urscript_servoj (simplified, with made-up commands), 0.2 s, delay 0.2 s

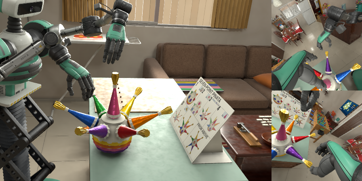R joints 72 65 -41 119 68 -93 42, 478 -252 343, 0 1 -100, 100 3 0, 50, tips 15 15 124, 20 79 126, 4 79 125, -12 79 121, -28 82 110. L joints 111 10 -73 54 116 -85 -17, 513 -69 449, -20 -5 -98, -30 96 1, 91, tips 15 7 124, 21 -97 127, 4 -101 125, -13 -101 121, -28 -101 104. Torso joints 288. Base. Camera 938 -1227 801, -23 90 -37, 96 27 7
right: servoj([1.2590, 1.1264, -0.7180, 2.0760, 1.1885, -1.6179, 0.7343])
right: rq_move(123)
right: set_thumb([0.015, 0.015, 0.124])
right: set_index([0.020, 0.079, 0.126])
right: set_middle([0.004, 0.079, 0.125])
right: set_ring([-0.012, 0.079, 0.121])
right: set_little([-0.028, 0.082, 0.110])
left: servoj([1.9319, 0.1712, -1.2735, 0.9489, 2.0196, -1.4826, -0.2977])
left: rq_move(13)
left: set_thumb([0.015, 0.007, 0.124])
left: set_index([0.021, -0.097, 0.127])
left: set_middle([0.004, -0.101, 0.125])
left: set_ring([-0.013, -0.101, 0.121])
left: set_little([-0.028, -0.101, 0.104])
set_torso([0.288])
set_base([0.000, 0.000, 0.0000])

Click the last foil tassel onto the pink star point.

halt
